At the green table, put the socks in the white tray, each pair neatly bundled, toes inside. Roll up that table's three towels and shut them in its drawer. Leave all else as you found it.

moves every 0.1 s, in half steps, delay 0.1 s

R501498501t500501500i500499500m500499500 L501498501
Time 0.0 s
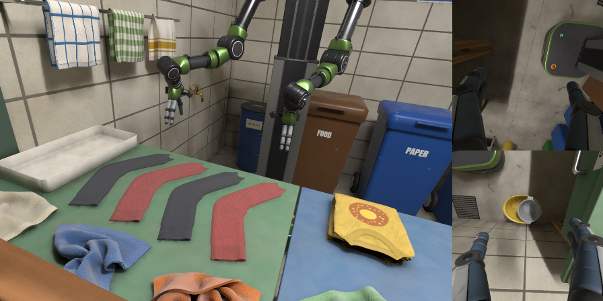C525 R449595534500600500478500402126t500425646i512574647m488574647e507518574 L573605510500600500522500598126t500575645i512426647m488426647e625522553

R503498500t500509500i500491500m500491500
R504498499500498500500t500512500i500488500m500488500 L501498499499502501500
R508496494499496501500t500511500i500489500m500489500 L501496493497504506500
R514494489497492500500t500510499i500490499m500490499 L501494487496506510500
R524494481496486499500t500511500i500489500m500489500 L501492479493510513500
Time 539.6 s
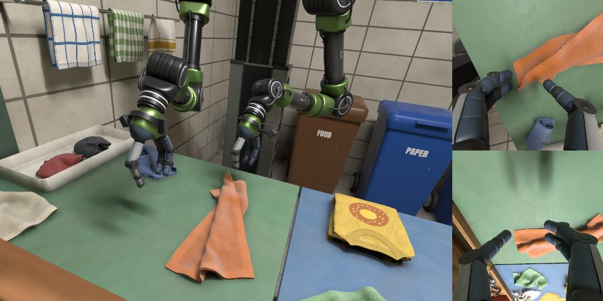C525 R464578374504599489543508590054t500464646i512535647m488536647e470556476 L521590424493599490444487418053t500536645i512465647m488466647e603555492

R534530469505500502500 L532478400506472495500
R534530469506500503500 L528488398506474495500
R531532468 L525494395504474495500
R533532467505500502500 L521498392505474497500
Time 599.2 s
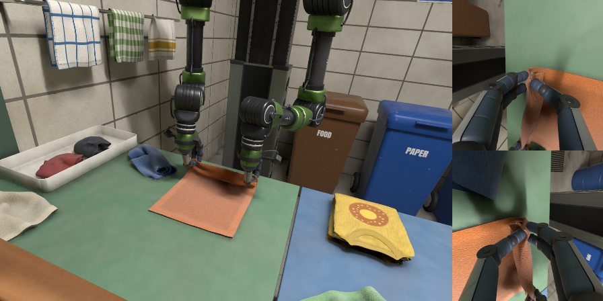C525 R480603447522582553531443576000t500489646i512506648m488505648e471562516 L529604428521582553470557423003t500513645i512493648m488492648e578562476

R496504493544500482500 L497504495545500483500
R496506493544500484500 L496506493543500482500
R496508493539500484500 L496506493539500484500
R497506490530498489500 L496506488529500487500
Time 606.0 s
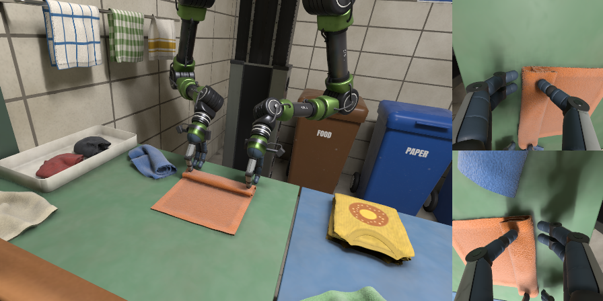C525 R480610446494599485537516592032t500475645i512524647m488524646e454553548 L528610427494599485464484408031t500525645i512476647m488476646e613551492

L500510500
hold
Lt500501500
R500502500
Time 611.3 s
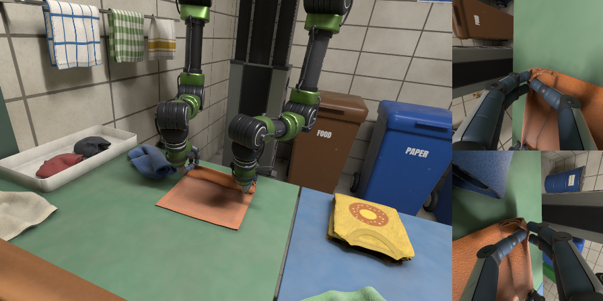C525 R478605443529563572523422558000t500490645i512507648m488507647e470562499 L527605423529563572477578442000t500513645i512496647m488497646e567562462

R491504478515500494500 L492504480517500494500
R488502472510500497500 L490502472
R488502468504500498500 L487502466
R487502466498500501500 L487502466498500501500
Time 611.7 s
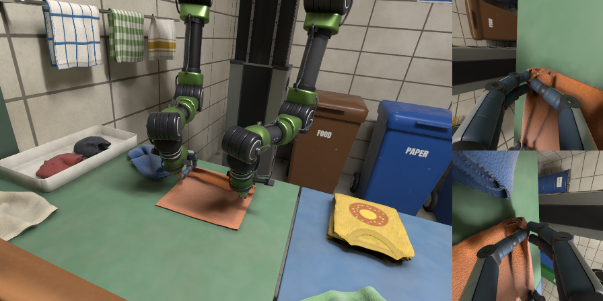C525 R477605439531556577521417552000t500490645i512507649m488507647e469560491 L526606419530556577479583448000t500513645i512496647m488497646e563561456

R487502466492500502500 L487502466492500502500
R487506471483500506500 L487506471483500506500
R489508474476500510500 L489508474475500508500
R494510483471500513500 L492510484472500510500
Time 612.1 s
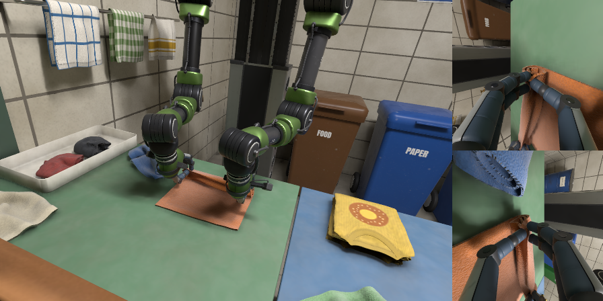C525 R475607433529562573523422558000t500490645i512507648m488507647e469560489 L523607414529562573477578442000t500513645i512497647m488497646e562560454

R498510492472500512500 L496510493472500510500
R501508497476500510500 L499506498476500510500
R502504499483500506500 L500504500481500507500
R501502502488500504500 L500502500
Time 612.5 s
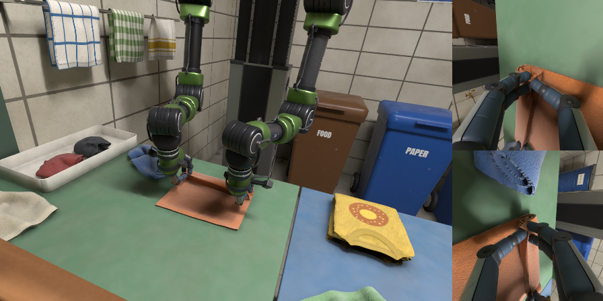C525 R474608431525573563527432568000t500490645i512507648m488507647e470561494 L523608412525573563473568432000t500513645i512497647m488497646e565561459

R501502502492500502500 L501502502493500504500
hold
R501500502498500501500 L499500503
hold
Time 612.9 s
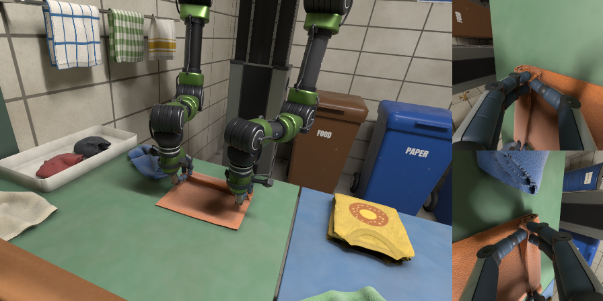C525 R474609431525575561528434570000t500489645i512507648m488507647e470561496 L523609412524576561472566430000t500513645i512497647m488497646e565561460

hold
L501500502
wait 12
R501498502
hold
hold
hold
R500500500493500504500 L500502500494500501500
R499502498485500506500t500509496i500491495m500493496 L499502498487500505500t500492497i500506497m500503498
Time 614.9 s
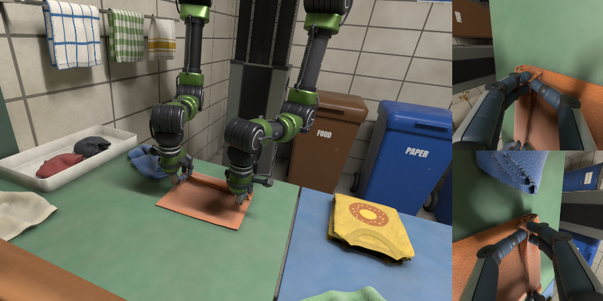C525 R474608431524576560528435570000t500489645i512507648m488507647e470561496 L522609412524576561472565430000t500513645i512497647m488497646e566561460

R498504496476500510500t500501498i500500497m500501498 L497504495475500508500t500498499i500496498m500495499
R497502495466500513500t500495500i500507498m500508499 L496502493464500514500t500503500i500489499m500488500
R495500491461500516500t500493501i500509499m500509500 L495500491459500517500t500505501i500488500m500488501
R495496491457500518500t500493501i500509500m500509500 L497498490457500518500t500506501i500488500m500489501
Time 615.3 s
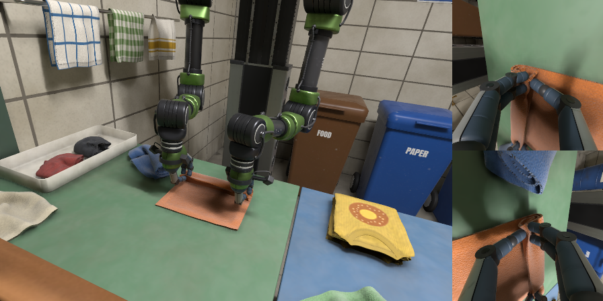C525 R474609430519586547532449580009t500486645i512512646m488512646e471562503 L522610411519586547468551420009t500515645i512489646m488488646e570562466

R494490489457500518500t500496500i500505500m500504500 L497490490457500518500t500503501i500494501m500492501
R497482490457500518500t500499500i500501500m500501500 L497482490457500518500i500498500
R499470498457500518500 L499470498457500518500i500501500m500497500
R503462505459500517500 L503462505458500515500t500499500m500501500
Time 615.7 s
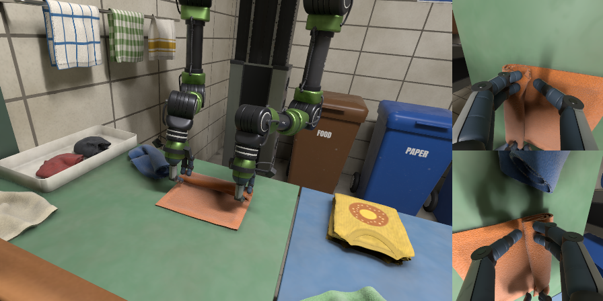C525 R473607427510596526536473589017t500482645i512516646m488516646e471562514 L521608408510596526465527411019t500518646i512483647m488480647e577562475

R506466515463500515500 L506466515463500515500i500501500m500503500
R508474520468500512500 L508474520468500512500
R509486527475500508500 L509486527476500510500
R511494530480500508500 L511492530480500508500
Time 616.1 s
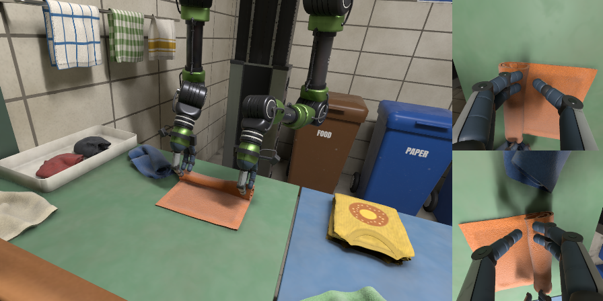C525 R474603430503600507537493593016t500483645i512516646m488516646e469561526 L522603411503600507463507407016t500517646i512484646m488483647e586561484

R514498536483500506500 L514496536483500506500m500501500
R516498539487500505500 L516498539487500505500
R515498537490500503500 L515500537491500505500
R512498532 L512500532
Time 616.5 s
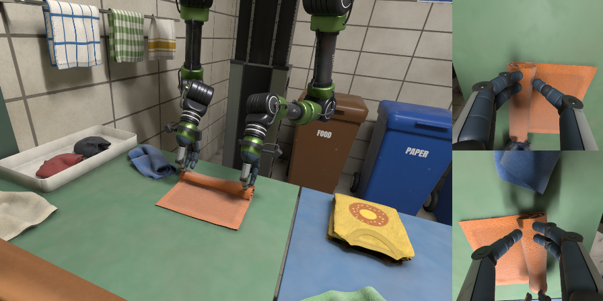C525 R476602435500600499537501593016t500483645i512516646m488516646e466559536 L524603416500600498463498407016t500517646i512484647m488484647e595558490

R508500520 L508500520
hold
hold
L501500502
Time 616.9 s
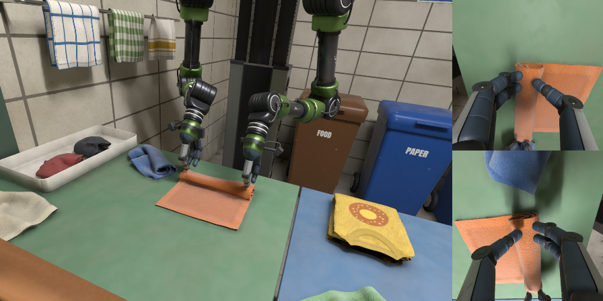C525 R477602438499600497537503593016t500483645i512516646m488516646e464558539 L525603419499600498463497407016t500517646i512484647m488484647e598557491

hold
hold
R506502511493498504500t500492500i500509500m500508500 L504502512490500503500t500508500i500492500m500492500
R512504519483500506500 L505504522483500506500t500509500
R515512524480500508500i500507500 L507512526479500507500
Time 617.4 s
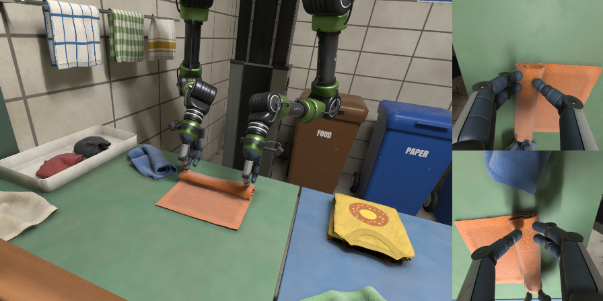C525 R477603438498600496537504593023t500479646i512519646m488519646e463557541 L525603419498600496463495407022t500520646i512481647m488481647e601556492

R513518520480500508500 L507518526480500508500
R509530513483500506500 L505530518485500506500
R504538507 L502538508489502506500i500499500
R501540502 L499540503
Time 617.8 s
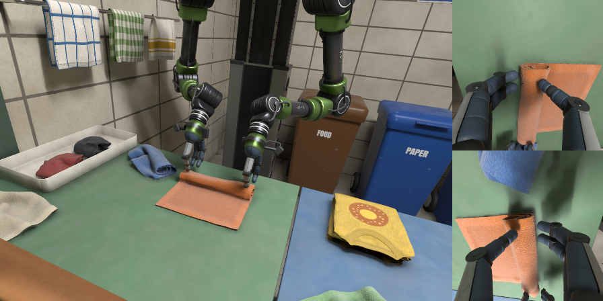C525 R479606441494599485537516592032t500475646i512524646m488524646e457555545 L526606423494599485464484408033t500526646i512476647m488476647e609553492

R500536500 L500536500
R500524500 L500524500500500500500
hold
hold
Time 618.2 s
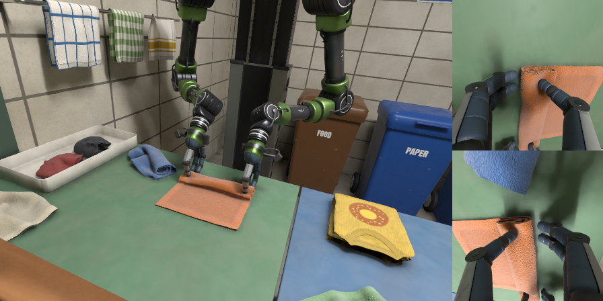C525 R479611441494598484537517591033t500474646i512524646m488524646e457555546 L526611422493598483463482409033t500526646i512476647m488476647e609553492

hold
hold
R499500498t500505500i500495500m500496500 L499500498t500495500i500505500m500506500
R498498496502500499500 L500500496502500499500
R497498495t500505500m500496500 L499498494504500498500t500495500i500505500m500506500
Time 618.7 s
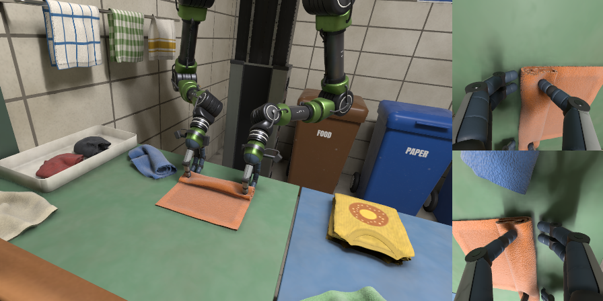C525 R479611441494598484537518591030t500476646i512522646m488523646e457555546 L525612422493598483463482409029t500524646i512477647m488478647e609553492

R497498495504500498500t500505500i500495500m500496500 L500498496t500494500i500505500m500506500
R498496496505500497500t500505500i500495500m500496500 L498496496505500497500i500505500m500506500
R498496496506500499500t500505500i500495500m500496500 L499496498505500497500t500494500i500505500m500506500
R499496498508500498500t500506500i500495500m500496500 L498496496507500496500t500494500i500506500m500507500
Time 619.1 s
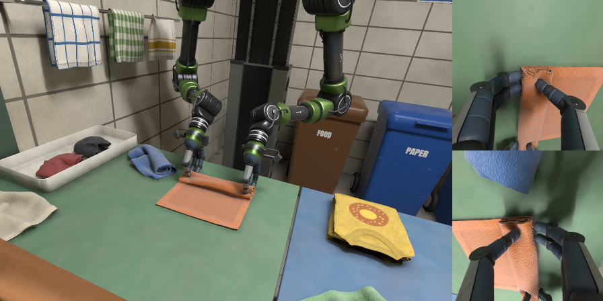C525 R479611440495599486537515592020t500481646i512517647m488518646e459556545 L525611422494599485463484408020t500520646i512482647m488484647e607553493

R498496496510500497500t500506500i500495500m500495500 L498498496510500497500t500496499i500506499m500507499
R498496496513500495500t500506500i500495500 L498498496513500495500t500499499i500507499m500508499
R498498496515500494500t500507499i500494499m500495500 L498498496515500494500i500507499m500508499
R499498498514500493500t500502499i500493499m500495500 L499496498515500494500i500507499m500508499
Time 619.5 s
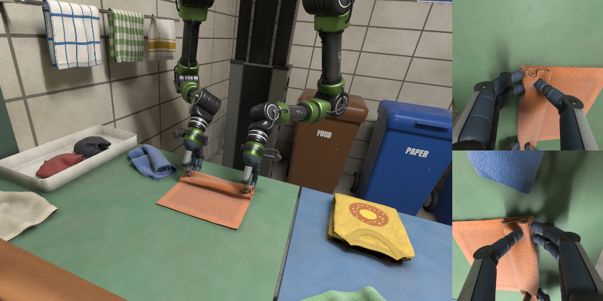C525 R478610439496600491537510592012t500484647i512513647m488514647e461557542 L525611421496600491463490408015t500520646i512485647m488489648e603555492

R501498497512498494500i500493499m500494500 L499496498513500495500i500507499m500508499
Ri500493499m500493499 L499498498i500507499m500509498
Ri500493499m500493499 Lt500498499i500507499
R500500500502500499500i500493499m500493499 Li500507499
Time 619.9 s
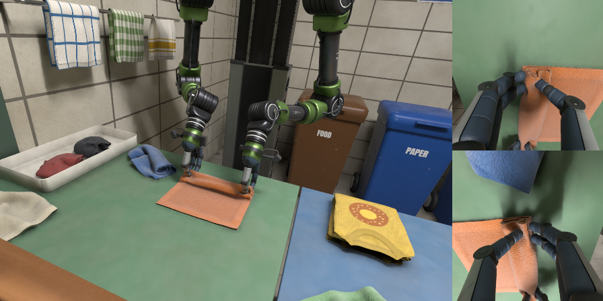C525 R478610439499600497537503593010t500483646i512510648m488510647e463558540 L525610421499600498463497407012t500521646i512490648m488493648e600556492

Ri500492499m500493499 Li500507499m500504498
Rt500503499i500492499m500493499 Lt500498499i500507499
Ri500497499m500492499 Lt500496499i500504498m500505498
Rt500505498i500495497m500496498 Lt500492498i500506497m500509497
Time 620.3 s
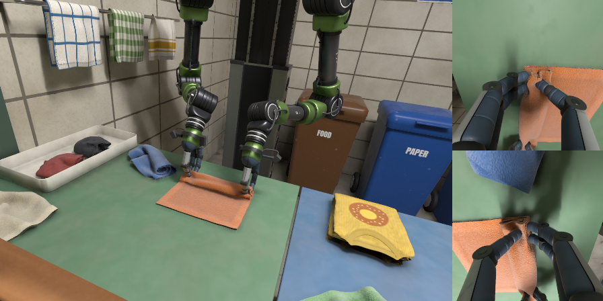C525 R479610439500600498537502593008t500481647i512507649m488507648e463558540 L525610421499600498463498407011t500522646i512494648m488494648e600556492

Rt500510497i500492496m500494497 Lt500488496i500508495m500512495
Rt500514495i500488495m500491495 Lt500487495i500509495
Rt500515494i500488495m500490495 Lt500488496m500511495
hold
L501500502502500499500
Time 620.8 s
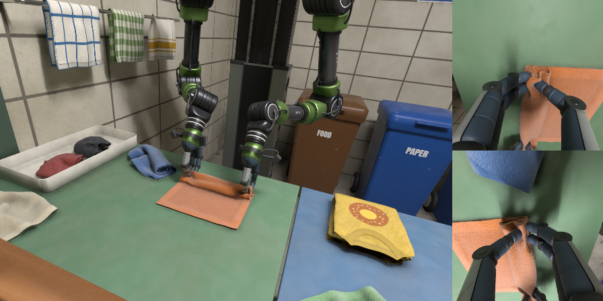C525 R478610439500600498537502593006t500482646i512506647m488506647e463558540 L525610421499600498463498407007t500519645i512496646m488496648e600556492

R500500500503500501500 L501500502504500498500
R501498502506500499500 L500498500507500496500
R499496503512500496500 L502496499509500495500
R499494503517500494500 L502494499515500494500
R498490501522500491500 L502490499520498492500
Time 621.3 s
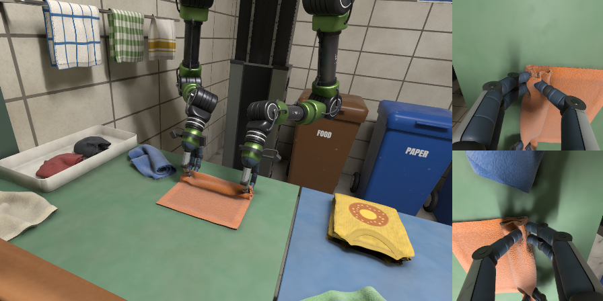C525 R478609439501600502537498593006t500483646i512506647m488506647e465558538 L525610421501600502462502407006t500519645i512496646m488496648e598557491

R500488500528502488500 L502488499528498488500
R499486498532502488500 L499486498533500485500
R499484498536500486500 L499484498537500485500
R496482497539500484500 L498482496539500484500
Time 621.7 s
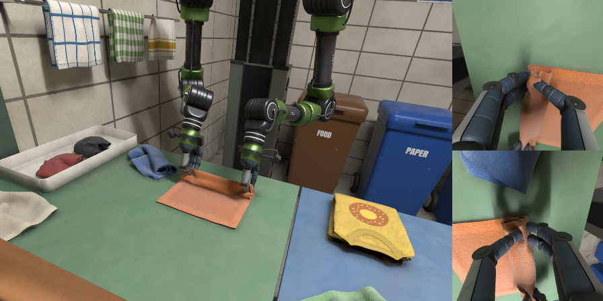C525 R479607440507598517537482591006t500483646i512506648m488506647e468561529 L525608421507598517464518409006t500519645i512496646m488496648e589560486

R498480496541500483500 L500480496541500483500
R497480495541500483500 L500482496541500483500
R497484495541500483500 L499484494541500483500
R497488495541500483500 L499488494541500483500
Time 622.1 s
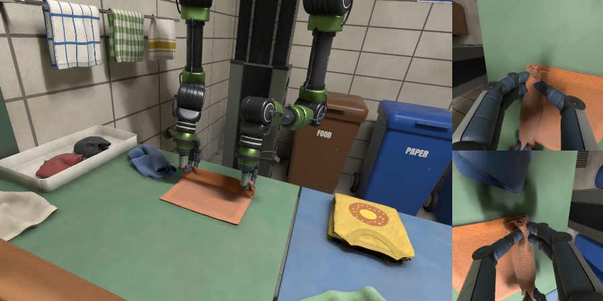C525 R478604439516591538534459584005t500484645i512506648m488507647e471562516 L525605421515591538466541415006t500518645i512496646m488496648e579562476

R497494495544500484500 L497492495544500484500
R496498493545500483500 L497498495545500483500
R496502493547498482500 L498502492547500482500
R495506491544500482500 L497506490546500481500
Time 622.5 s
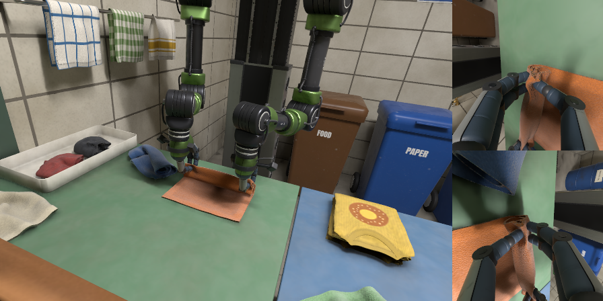C525 R478603439524577559529437572005t500484645i512506648m488507647e471562502 L525604420523578559471563428005t500518644i512495646m488496648e569562466

R495506491539500484500 L496506488539500484500
R494506489531500486500 L496506488531500486500
R491506482522500491500 L494506483522500491500
R489506474515500494500 L490504476515500494500
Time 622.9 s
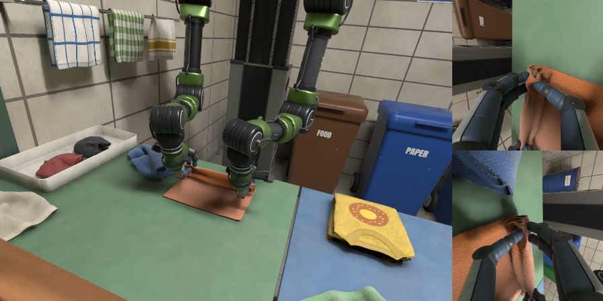C525 R477604437530560574522420556005t500485645i512506648m488507647e470560491 L524605418529561574478580444005t500518644i512495646m488496648e563561456

R486504469 L486504469
R487504466 L486504464
R487504466496500502500 L486506464498500501500
R487504466492500502500 L487504466492500502500
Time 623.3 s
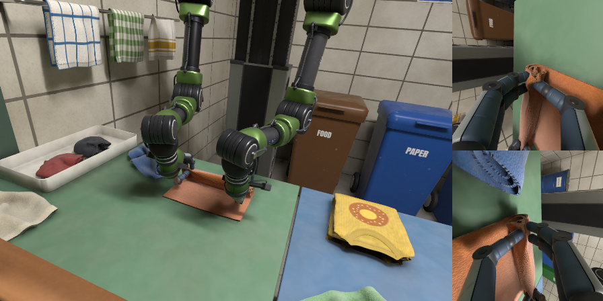C525 R475605432531556577521417552004t500485645i512506648m488507647e469558484 L522606413530556577479583448005t500518644i512495646m488496648e559559450

R487508471483500506500 L489506470483500506500
R489510474476500510500 L489508474475500508500
R494510483472500512500 L494510483472500510500
R497508490472500512500 L495510491472500510500
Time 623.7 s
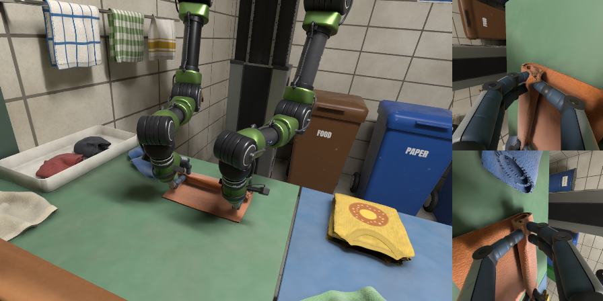C525 R473607427529564572524423559005t500485645i512506648m488507647e469558484 L520607408528564572477577441005t500518645i512495646m488496648e559559450

R499506498476500510500 L499508498476500510500
R500506500481500507500 L498506501481500507500
R501504502487500505500 L501502502487500505500i500508497
L501502502
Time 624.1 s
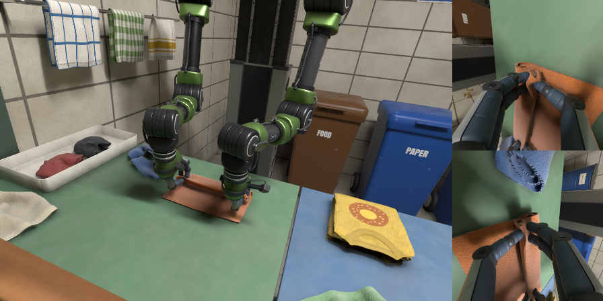C525 R473608426525574563528432568005t500484645i512506648m488506647e469560489 L520609407525574563473567431005t500518645i512496646m488496648e562560455

L501500502496500502500
hold
hold
L501500502
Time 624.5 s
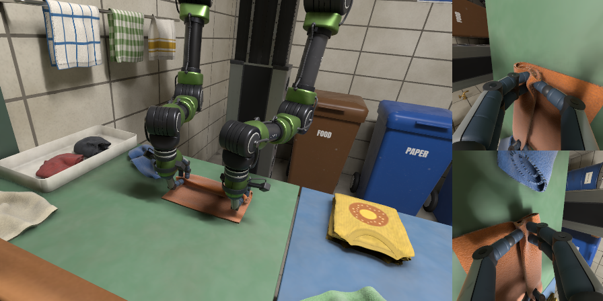C525 R473608426525575561528434570005t500484645i512506648m488506647e469560490 L520609407524575561472566430005t500518645i512496646m488496647e562560455

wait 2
R503500505498500501500 L504500507
R505500509 L506500511498500501500
R506500512496500502500 L506500517
R505498513 L507500519496500502500
hold
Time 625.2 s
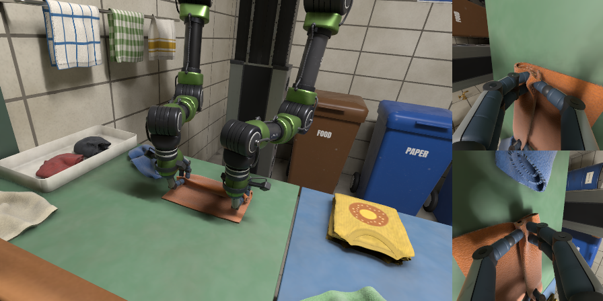C525 R473609427524576560528435571005t500484645i512506648m488506647e470560492 L520609409524576561472565429005t500518645i512496646m488496647e563561457

hold
R502500504
hold
hold
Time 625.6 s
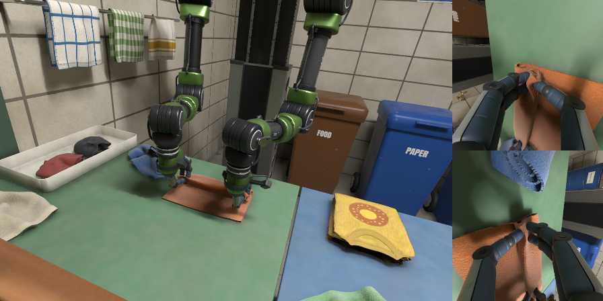C525 R474608428524576560529436571005t500484645i512506648m488506647e470561493 L521609410523577560472564429005t500518645i512496646m488496647e564561458

R500500500492500502500t500511496i500491495m500492496 L500502500492500502500t500491497i500506497m500508496
R499502498483500506500t500506498i500499497m500499498 L498502496483500506500t500494499i500499499m500500498
R497504495471500513500t500501500i500507499m500507500 L498504492472500510500t500497500i500491500m500491499
R496502493461500516500t500499500i500510499m500509499 L496502488463500515500t500499500i500489500m500488499
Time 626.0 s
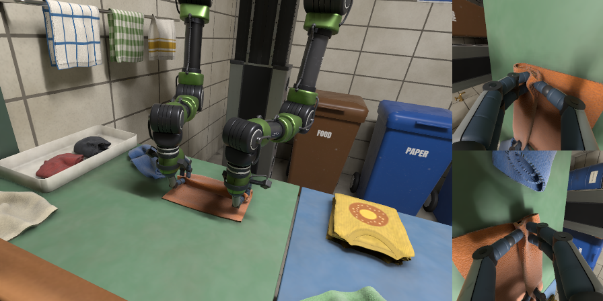C525 R474609427523580556530440574006t500484645i512507647m488508647e470561496 L520609409522580556470560426007t500518645i512494646m488494647e566562461

R494498489457500518500i500509500m500508500 L495498487456500516500t500499500i500489500m500489499
R494492489455500517500t500498500i500507500m500506500 L493490486453500518500i500492500m500492499
R495480491454500519500t500499500m500504500 L495480491453500518500i500495501m500495500
R498470496454500519500i500501500 L498472496454500519500i500499500m500498500
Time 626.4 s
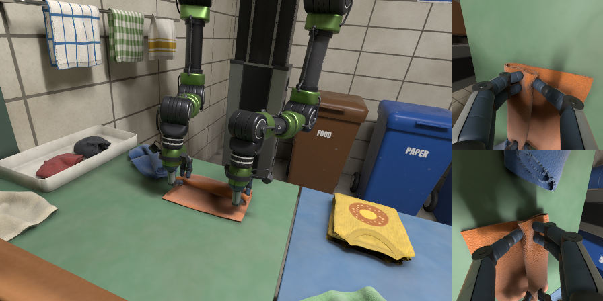C525 R472609425515592536534462586017t500483645i512517647m488517647e471562507 L519609406514592535466538414018t500517645i512483646m488482646e572562469

R503464505457500518500i500498500 L503464505457500518500t500496498i500504499m500504499
R506464512461500516500m500498500 L506464512461500516500t500492497i500508498m500508498
R509472522466500513500 L508472520466500513500t500491497i500509498m500510498
R512482528472500510500 L510482528472500512500i500506498
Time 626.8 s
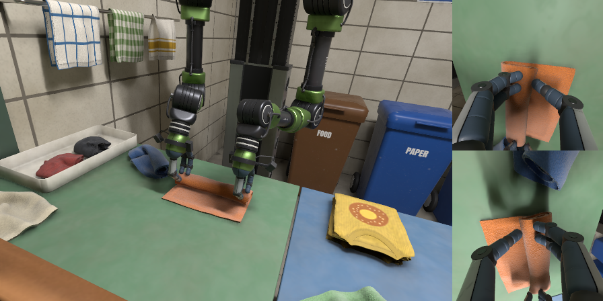C525 R473604425505599513537486592017t500483645i512516647m488518646e470562520 L519604406505599513464514408009t500512643i512487645m488486645e582562479

R513492534477500507500 L514492536478500509500t500507503i500496502m500497502
R516496539483500506500 L516496539481500507500
R516498539487498505500 L516498539
R514498536 L514498536493500504500
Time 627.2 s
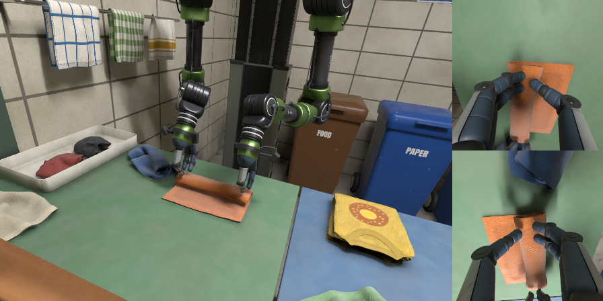C525 R475602430500600500537500593016t500483645i512516647m488516646e467560531 L521603411500600500463500407013t500515645i512485646m488486646e591559487

R508500525496500502500 L510498524i500499500
hold
hold
hold
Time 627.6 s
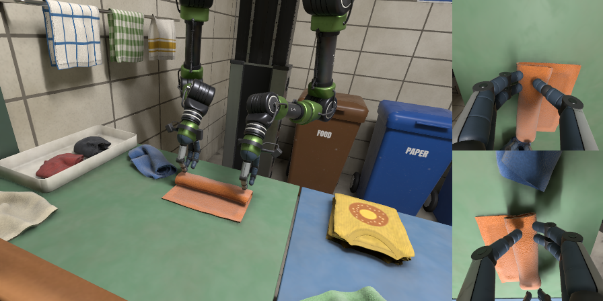C525 R476602433499600497537503593016t500483645i512516647m488516646e466559535 L523602415499600498463497407016t500517646i512484647m488485647e594558489

hold
R504502507492500502500t500491500i500509500m500509500 L502502508492500502500t500508500i500492500m500492500
R506506512483500506500 L506506515483500506500t500509500i500491500m500490500
R508514516478500509500 L507514519478502509500
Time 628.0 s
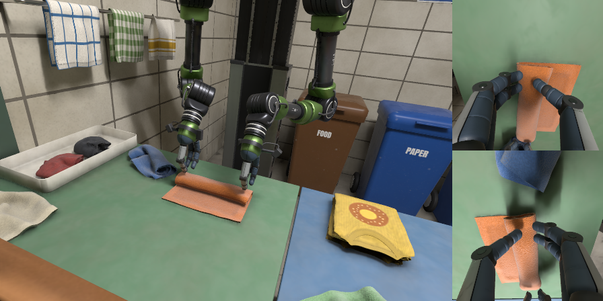C525 R476602434498600496537504593024t500479645i512519647m488520647e465559537 L523603415498600496463495407022t500521646i512481647m488481647e597557490

R507520514476500510500 L506522517476502510500
R507530510480500508500 L506532511480500508500
R505538504485498506500 L503538505485500506500
R501540502490498503500 L501538502490500503500
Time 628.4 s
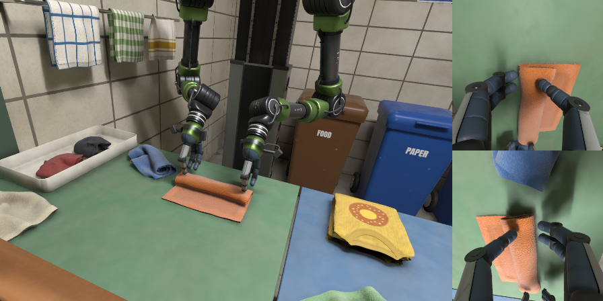C525 R477606435493598484537518591034t500474645i512525647m488525647e460556543 L524606417493598484464482409034t500526646i512475647m488475647e604554493

R500534500 L500534500
R500522500 L500524500
hold
Lt500501500
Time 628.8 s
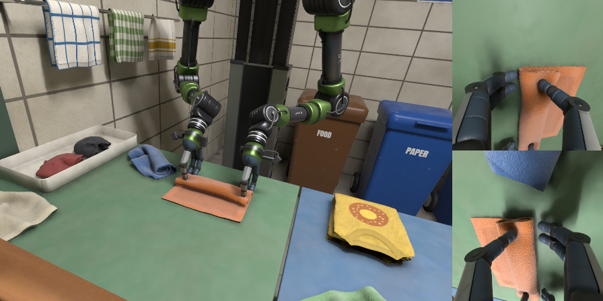C525 R477611435492598480536521591034t500474645i512525647m488525647e460556543 L524611417493598480464479409034t500526646i512475647m488475647e605554492

hold
hold
R499502498t500504500i500495500m500495500 L499500498t500495500i500505500m500505500
R497498495502502499500 L499498494503500501500
R497498495504502498500t500504500i500495500m500495500 L499496494504500500500i500505500m500505500
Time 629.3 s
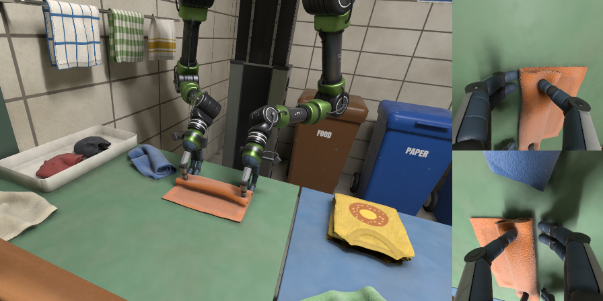C525 R477611435492598480536521591031t500475645i512523647m488523647e460556543 L524611417492598480464479409031t500525645i512477647m488477647e605554492

R497496495506500499500t500504500i500495500m500495500 L499498494505500497500t500495500i500505500m500505500
R498496496508500498500t500504500i500495500m500495500 L498498496507500496500t500495500i500505500m500505500
R498496496508500498500t500504500i500495500m500495500 L498496496507500496500t500495500i500505500m500505500
R498496496509500495500t500504500i500495500m500495500 L498496496510500497500t500495500i500505500m500505500
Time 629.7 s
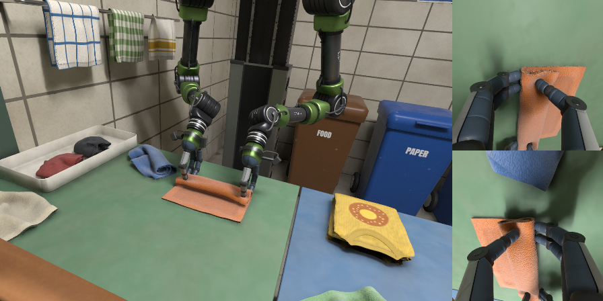C525 R477610434493598483536519591021t500479645i512517647m488518647e461557542 L523611416493598483463481409021t500520646i512483647m488482647e603555492

R498496496511500494500t500504500i500495500m500495500 L500496496512500496500t500494500i500506500m500505500
R498496496515500494500t500504500i500495500m500495500 L500496496515500494500t500494500i500506500m500506500
R498498496519500493500t500504500i500494500m500495500 L500496496519498493500t500493499i500506499m500506499
R498498496519500493500t500505500i500494500m500494500 L499498498519500493500t500499499i500507499m500507499
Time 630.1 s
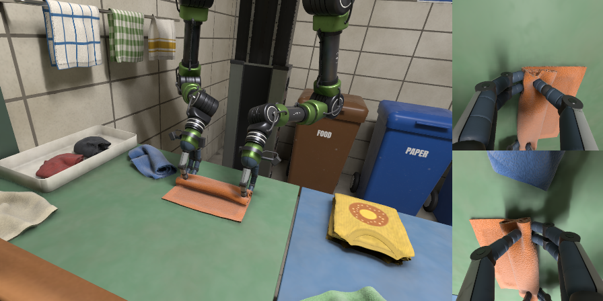C525 R477610434496599489537512592013t500482645i512513647m488513647e464558539 L523610415495599489463488408013t500517647i512487647m488486647e599556491

R498498496517500494500t500505500i500494500m500494500 L499498498517500494500i500507499m500507499
Rt500503500i500493499m500493499 Li500507499
Rt500500499i500493499m500492499 L500500500507500496500i500507499m500507499
Ri500493499m500491498 Li500508499m500507499
